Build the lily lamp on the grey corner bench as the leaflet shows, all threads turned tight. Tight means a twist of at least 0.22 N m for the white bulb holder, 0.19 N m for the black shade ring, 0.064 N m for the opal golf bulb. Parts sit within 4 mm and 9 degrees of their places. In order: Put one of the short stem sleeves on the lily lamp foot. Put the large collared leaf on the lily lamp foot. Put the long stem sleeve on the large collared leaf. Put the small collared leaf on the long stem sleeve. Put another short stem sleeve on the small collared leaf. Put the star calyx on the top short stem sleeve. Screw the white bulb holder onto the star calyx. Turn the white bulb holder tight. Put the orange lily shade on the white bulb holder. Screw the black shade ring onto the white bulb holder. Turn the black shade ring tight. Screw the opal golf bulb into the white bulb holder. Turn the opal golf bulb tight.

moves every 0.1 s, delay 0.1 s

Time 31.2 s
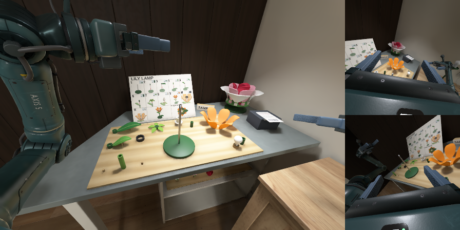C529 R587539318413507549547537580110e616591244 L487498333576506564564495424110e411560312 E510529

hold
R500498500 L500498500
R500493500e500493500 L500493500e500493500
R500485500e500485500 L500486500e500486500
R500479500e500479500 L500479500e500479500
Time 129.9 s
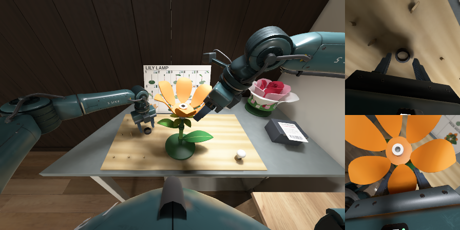C542 R522565322464590524554499584058e612515283 L464622356501600500585499553058e411552305 E500542

L500510500
R500502500
hold
L500500500
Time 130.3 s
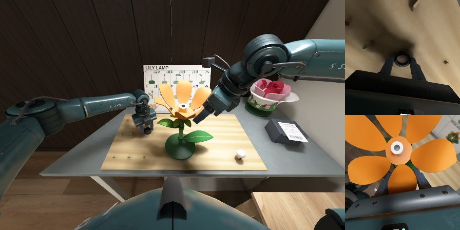C542 R522566323464590524555499584058e612515283 L464625356501600500585499553041e411553305 E500542

hold
R500500500500500500511
L500500500500500500490
hold
hold
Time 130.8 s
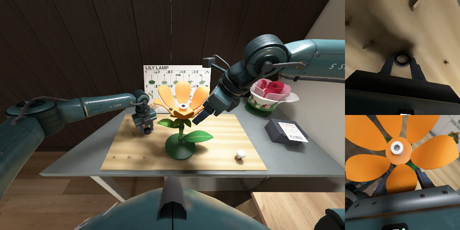C542 R522566322464590524555499584069e612515283 L464625356501600500585499553041e411553305 E500542

hold
hold
R505491497 L500489500
R511482493 L501475501
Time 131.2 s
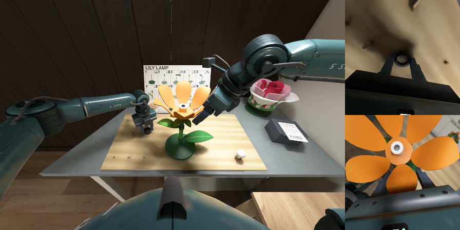C542 R522566322464590524554499584069e612515283 L464625356501600500585499553041e411553305 E500542

R520476489 L505457503
R528479488500498499483 L509445504500499500500
R534496489499489498500 L514437506
R536516491498478496500 L517435507500499500500
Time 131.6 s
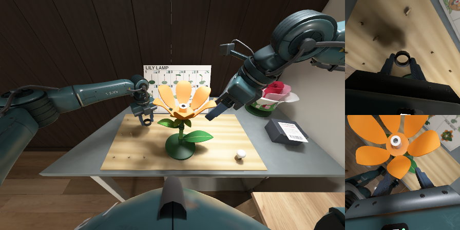C542 R531558318464590523552499585062e618516275 L467605357501600500584499554041e411546306 E500542

R535530494497466493500 L518436508
R531533496497457491500e505515499 L518436508500498500500
R528532496499452490500e499508505 L518435508500498500500
R526530496501451490500 L518435507500498500500
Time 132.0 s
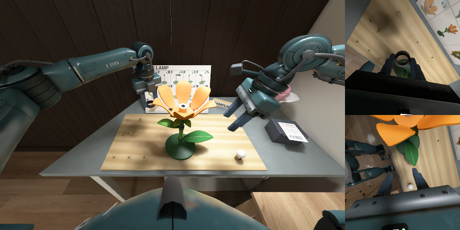C542 R547571315469595499494500600052e623525271 L475574361501600500583499556041e421530309 E500542

R525528497503451490500 L519435506500498500500
R525527499505451490500 L520436504500498500500
R525526500507451491500 L525444496500498501500
R525527501507451493500e502507499 L531454484500498501500e529468490
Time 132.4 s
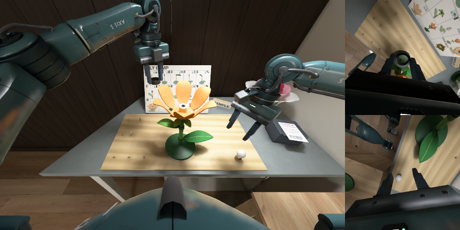C542 R556581315486598489437500578052e623528273 L483551362502600500582499558041e432519309 E500542

R527530502508451494500e506508492 L537473469501498500500e515473491
R528533502509452496500e509511486 L539490457e503478491
R527537501508459497500 L539508450500498500500e499488495
R524539502507469499500 L536518451e500495498
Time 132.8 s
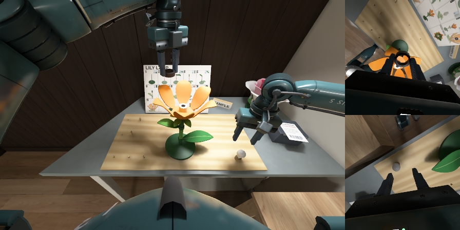C542 R567594315499600495402499519052e625532271 L498541348501600501580499560041e439508306 E500542

R516535501504482499500 L529531461
R507525500 L519540474
R501512501500499500500 L509538487
R499504501500500500500 L502528495
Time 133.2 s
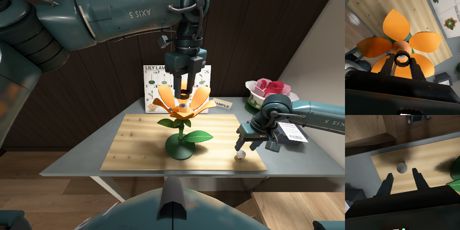C542 R573607316500600500400500497052e627537266 L509554333500600501580499561041e439509306 E500542

L500515499
hold
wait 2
L500501499
L499503498
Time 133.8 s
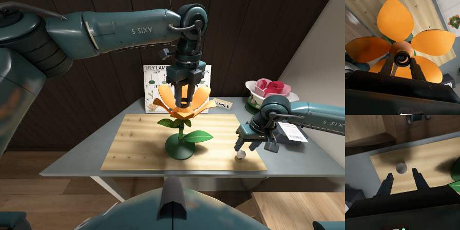C542 R573608316500600500400500497052e627537266 L509560333501600500579499561041e438512307 E500542

L499503498499500500500
L500503499
L500503500
L500504500
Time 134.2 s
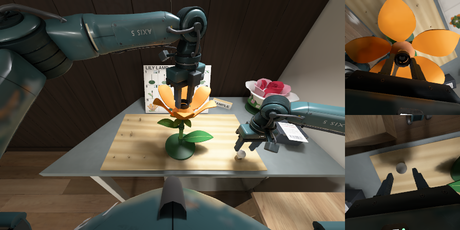C542 R573607316500600500400500497052e627537266 L509561332501600499579500561041e438513308 E500542

L500505500
R500500500 L500507500
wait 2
L500505500
L499503500
hold
L499503499
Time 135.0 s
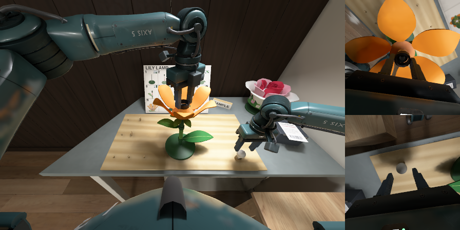C542 R572607316500600500400500497052e627537266 L509561332501600500579499561041e438513308 E500542

hold
hold
L500502500
L500503500
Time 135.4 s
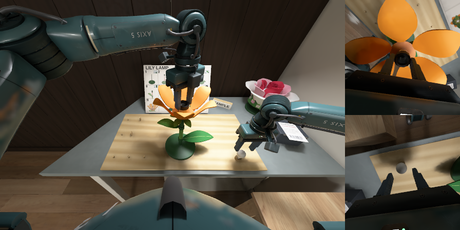C542 R573607316500600500400500497052e627537266 L509562332501600500579500561041e438513308 E500542

L500503501
hold
hold
hold
L500504500500483500500
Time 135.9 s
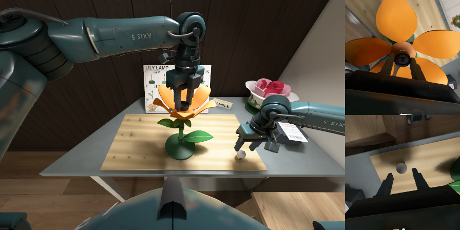C542 R573607316500600500400500497052e627537266 L509563332501600500579500561041e438514308 E500542

L501507500500466500500
L500508500501459500500
L500508500501462500500
L500508500500475500500
